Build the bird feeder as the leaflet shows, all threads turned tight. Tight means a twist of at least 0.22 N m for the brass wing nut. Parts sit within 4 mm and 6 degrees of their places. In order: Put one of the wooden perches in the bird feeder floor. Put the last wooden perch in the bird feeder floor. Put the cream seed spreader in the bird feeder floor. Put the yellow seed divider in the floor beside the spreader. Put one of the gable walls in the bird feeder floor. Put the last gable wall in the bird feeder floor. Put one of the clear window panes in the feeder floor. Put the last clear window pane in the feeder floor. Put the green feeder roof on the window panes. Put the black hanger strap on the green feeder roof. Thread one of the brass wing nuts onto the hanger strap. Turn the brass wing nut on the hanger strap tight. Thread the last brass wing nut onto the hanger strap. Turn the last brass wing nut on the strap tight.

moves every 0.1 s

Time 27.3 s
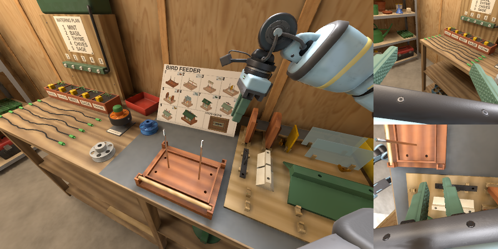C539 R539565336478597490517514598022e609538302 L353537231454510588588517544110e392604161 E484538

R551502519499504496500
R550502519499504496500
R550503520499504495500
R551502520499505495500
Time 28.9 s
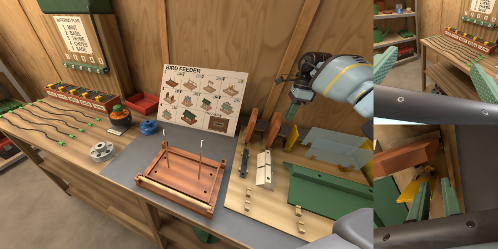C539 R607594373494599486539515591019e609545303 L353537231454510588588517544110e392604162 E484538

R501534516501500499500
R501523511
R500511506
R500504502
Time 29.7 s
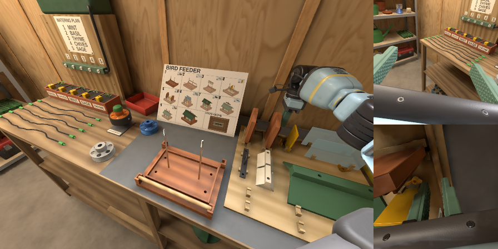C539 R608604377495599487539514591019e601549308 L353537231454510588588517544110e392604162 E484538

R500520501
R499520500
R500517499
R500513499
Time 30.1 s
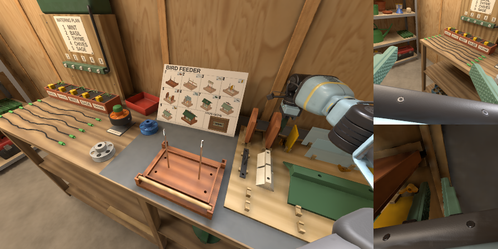C539 R607611377494599486539515591019e599553308 L353537231454510588588517544110e392604162 E484538

R499508499
hold
hold
hold
R500502500
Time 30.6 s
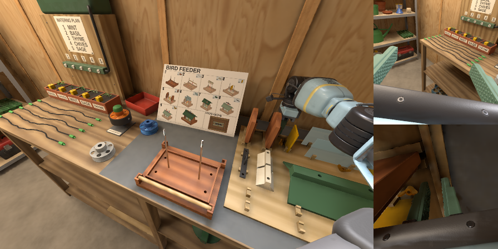C539 R607613377494599486539515591019e600554308 L353537231454510588588517544110e392604162 E484538

R500505500499500500500
R500506500
R500506500
R500505499
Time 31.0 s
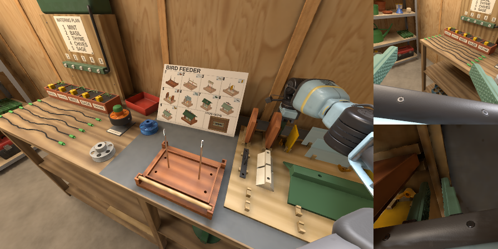C539 R607616377494599485539516591019e597555309 L353537231454510588588517544110e392604162 E484538

R500505499
R500506500
R500506500
R499506500
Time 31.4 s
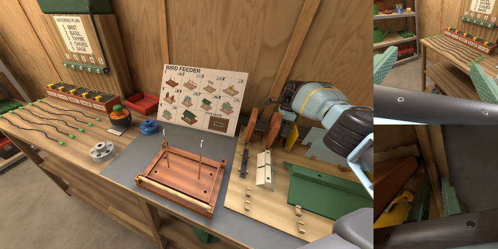C539 R607618376494599485539516591019e598556309 L353537231454510588588517544110e392604162 E484538

R500505499
hold
R500502500500500500497
hold
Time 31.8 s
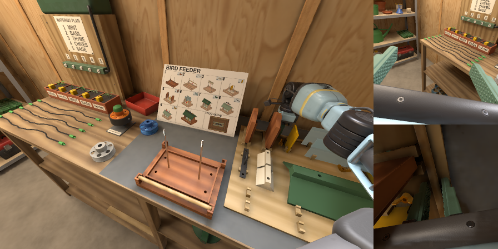C539 R607619376494599486539516591019e598557309 L353537231454510588588517544110e392604162 E484538

R500500500
hold
hold
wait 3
R500500499500500500484
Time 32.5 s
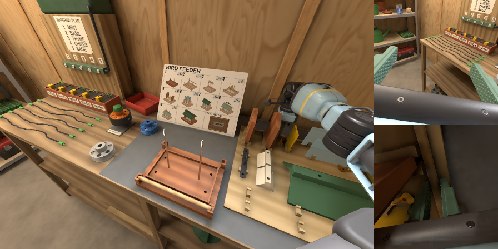C539 R607619376494599486539516591016e598557309 L353537231454510588588517544110e392604162 E484538

hold
hold
hold
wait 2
R501489501
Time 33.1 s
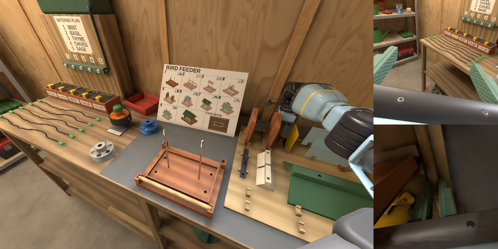C539 R607619376494599486539516591010e598557308 L353537231454510588588517544110e392604162 E484538

R501477502
R501465502
R501458502
R501452501
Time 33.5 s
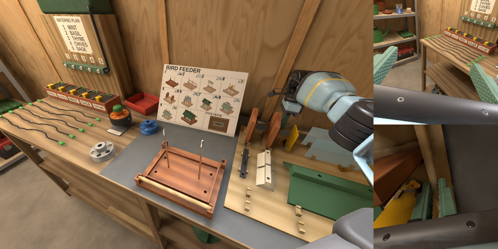C539 R608605377494599486539516591010e598550309 L353537231454510588588517544110e392604162 E484538

R499449500
R492449499
R482452498
R469460496
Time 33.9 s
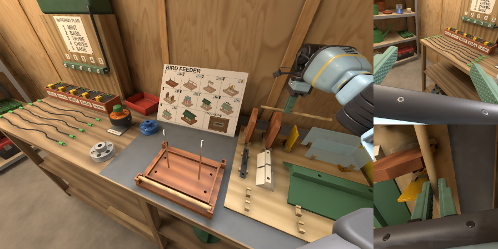C539 R604583377494599486539515591010e597540309 L353537231454510588588517544110e392604162 E484538

R459467495
R454473493
R451476492
R450484490e498492500
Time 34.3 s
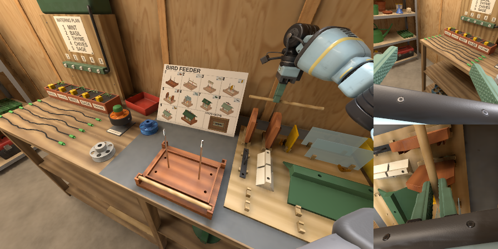C539 R585571374494599486539515591010e598536308 L353537231454510588588517544110e392604162 E484538

R449491488e498490500
R449500486e500494498
R449508484
R450516483
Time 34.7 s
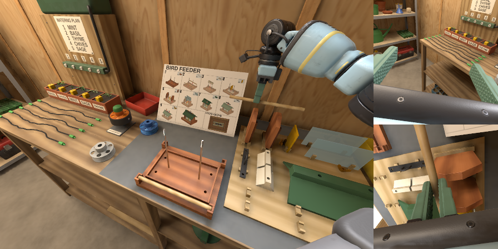C539 R563570368495599486539515591010e598534308 L353537231454510588588517544110e392604162 E484538

R451518484
R452521484
R453523484
R454525485
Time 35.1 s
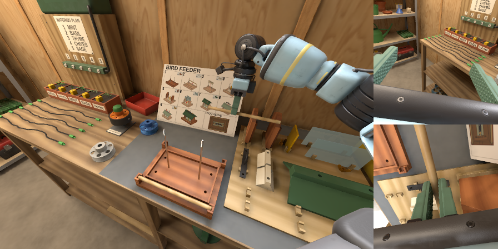C539 R542579360494599486539515591010e594538310 L353537231454510588588517544110e392604162 E484538

R455527486
R456529486
R457529487e480509506
R457530487
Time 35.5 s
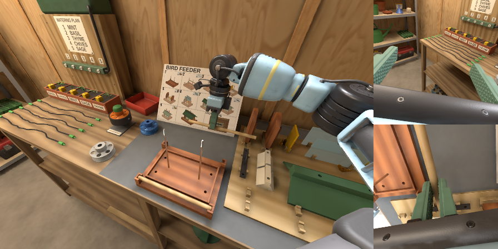C539 R525590355494599486539516591010e585543313 L353537231454510588588517544110e392604162 E484538

R457530486
R459529487
R463525489
R472519491
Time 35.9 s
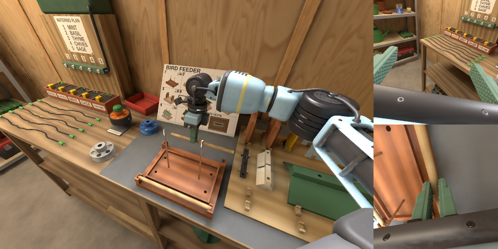C539 R505604349494599486539516591010e573548316 L353537231454510588588517544110e392604162 E484538

R481514494
R490507498
hold
hold
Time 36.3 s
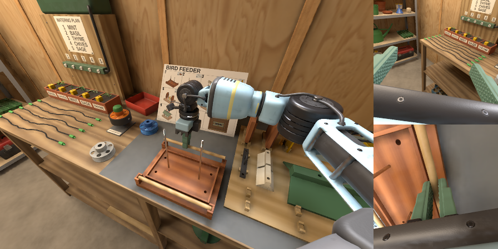C539 R499607347494599486539515591010e569550316 L353537231454510588588517544110e392604162 E484538

hold
R500501499
R500503498
R500505498
R500505498
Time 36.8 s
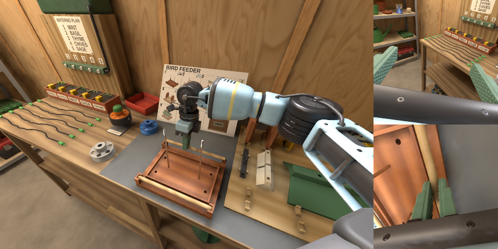C539 R499609346494599486539515591010e569551316 L353537231454510588588517544110e392604162 E484538

R499505498
R499505499
R500506500
R500506501
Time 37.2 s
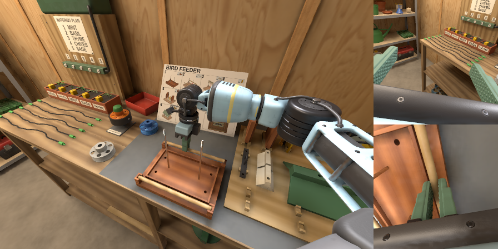C539 R499611346494599486539515591010e569552316 L353537231454510588588517544110e392604162 E484538

R500505500
R500505500
R500505500
R500505500
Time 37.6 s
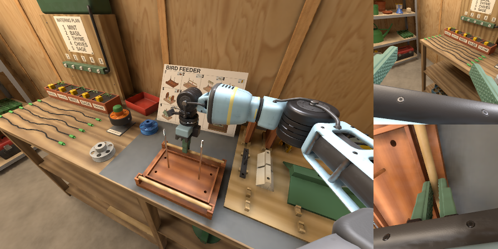C539 R499613346494599486539516591010e569553316 L353537231454510588588517544110e392604162 E484538

R500504500
R500504500
R500500500
hold
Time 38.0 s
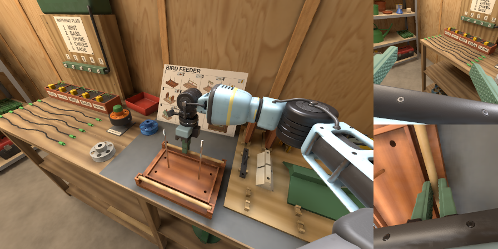C539 R499614346494599486539515591010e569554316 L353537231454510588588517544110e392604162 E484538

hold
hold
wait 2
R500500500500500500510
hold
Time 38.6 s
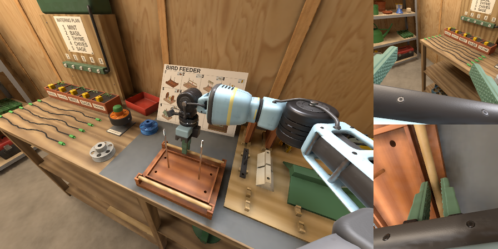C539 R499614346494599486539516591021e569553316 L353537231454510588588517544110e392604162 E484538

hold
hold
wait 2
R501491501
R501480502
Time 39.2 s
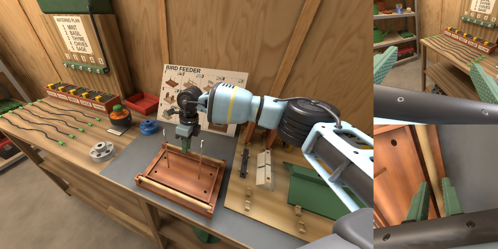C539 R499611346494599486539515591020e569553316 L353537231454510588588517544110e392604162 E484538

R501470503
R501465503
R501461502
R500463500
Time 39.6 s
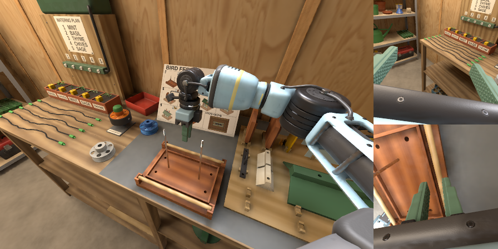C539 R500595347494599486539515591020e569546316 L353537231454510588588517544110e392604162 E484538

R500471499
R500480500
R500490500
hold
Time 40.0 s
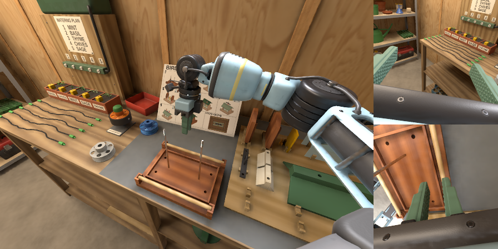C539 R500588347494599486539515591020e569541316 L353537231454510588588517544110e392604162 E484538

hold
R500499500 L500499500
R500493500e498495499 L500494499e500496501
R499483500501500500500e497489497 L500486498501500500500e500489502
R499475500e497482494 L501478498e499482503
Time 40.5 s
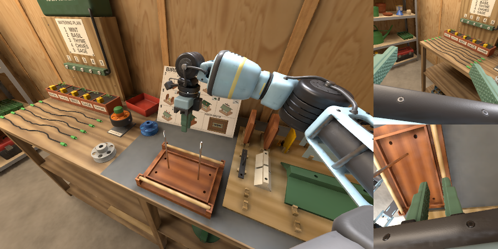C539 R499587348494599487539515591020e568542317 L352536232454509588588516544110e392605163 E484538

R500471500501500500500e496478493 L501473498501500500500e497477502
R501470501e496476492 L500472498501500501500e497476501
R501477500501500500500e495478491 L500477499e499479501
R500479499e494478490 L500478499500500500500e500479501
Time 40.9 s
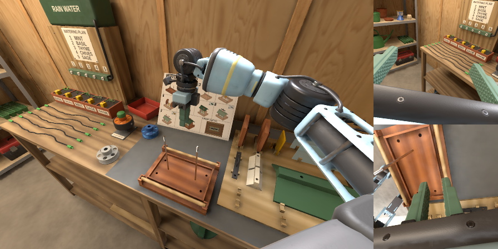C539 R497585355494599488539514591020e564543319 L351536238454507588588517545110e388606171 E484538

R500478500e492477488 L500479500e500479501
R500482500e490478486 L500482500e501481500
R500490500499500500500e487482485 L500486502e503483500
R500498500498500500500e484487484 L499493504498500499500e505487499
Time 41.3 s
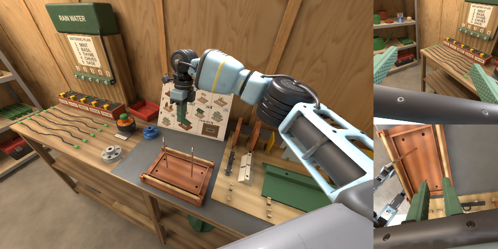C539 R494589366493599487539514591020e557545325 L347539250454507588588516545110e385609183 E484538

R500506500498500499500e488497490 L499501504
R500508500 L499504503
L500502501499500500500
L501496499
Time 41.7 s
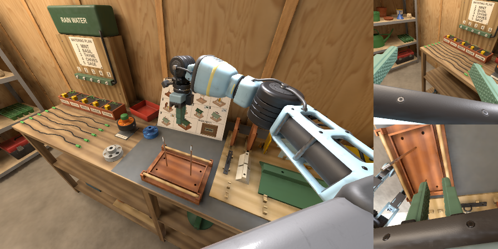C539 R493593369495599486539515591020e553547325 L346541253454510588588517544110e386609184 E484538

R500495500
B499499500
B495494501
B489486502
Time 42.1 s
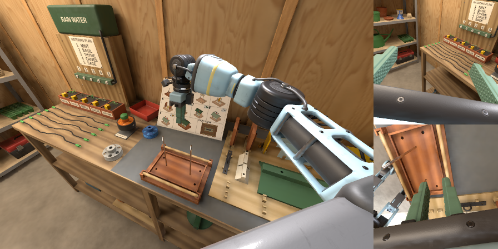C539 R493593369495599486539515591020e553546325 L346542253454510588588517544110e386609185 E484538

L503497498 B482479503
B478474503
B478474503
B482479502
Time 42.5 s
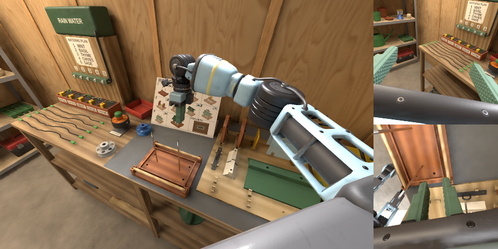C539 R493592369494599486539515591020e550546326 L346541253454509588588517544110e383609186 E484538

B489486501
hold
hold
hold
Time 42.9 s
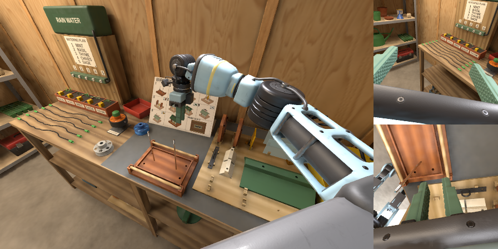C539 R493593369494599486539515591020e553546325 L346541253454510588588517544110e386609184 E484538

hold
hold
hold
hold
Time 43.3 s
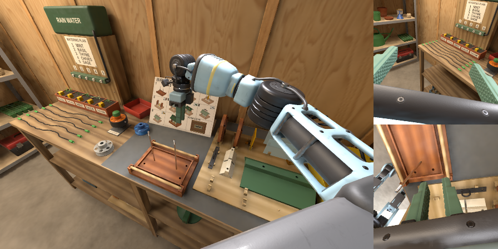C539 R493592369494599486539515591020e552546325 L346541253454509588588517544110e385609185 E484538

hold
hold
hold
R503502498502503500500
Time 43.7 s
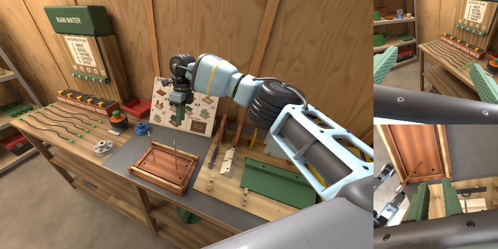C539 R493592369494599486539515591020e553546325 L346541253454509588588517544110e385609185 E484538

R507505496504507501500
R511508493505511501500
R513509491507514501500
R515511490508515502500
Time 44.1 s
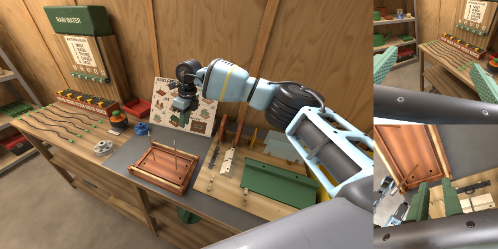C539 R498596365492600497555507583020e565548325 L346541253454509588588517544110e385609184 E484538

R516511489508516502500
R516510489508516502500
R516511489508516502503
R516512489508516501500
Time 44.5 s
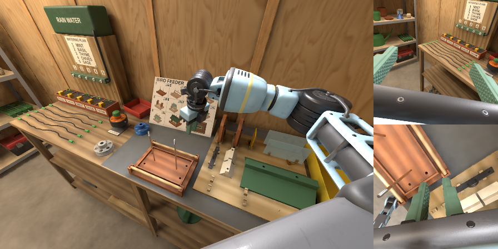C539 R505601361490599512573499568024e580551323 L346541253454509588588517544110e385609185 E484538

R517511488508516501500
R517511488509516502500
R518511488508516502500 L500500500
R518512488508516502500
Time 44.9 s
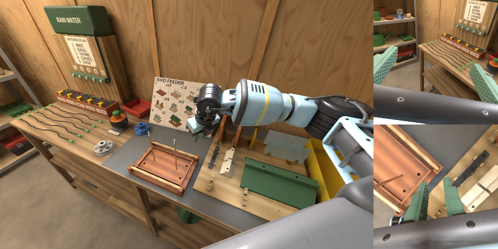C539 R512606356492596525586494551023e590553320 L346541253454509588588517544110e385609185 E484538

R518512489508516501500
R518512488508516501500
R518512487508516501503
R519512487508517502500
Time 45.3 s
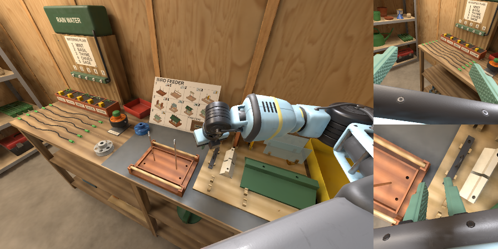C539 R521611350498591540596491525026e597556317 L346541253454509588588517544110e385609185 E484538

R519511488509517502500
R520511488509516501500e509506495
R519511487508516501500e507506496
R519511487508516502500e505509496
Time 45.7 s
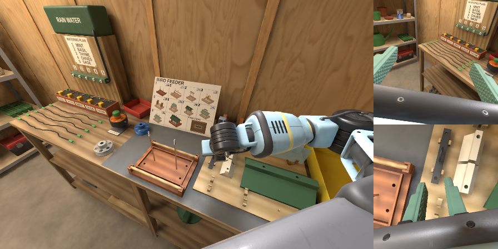C539 R529616344507585551600492499026e602559314 L346541253454509588588517544110e385609184 E484538

R518511487508516502500e504511496
R519511487508516501500e502512496
R519510488509516501500e501512496
R518511488508515501500e500512497
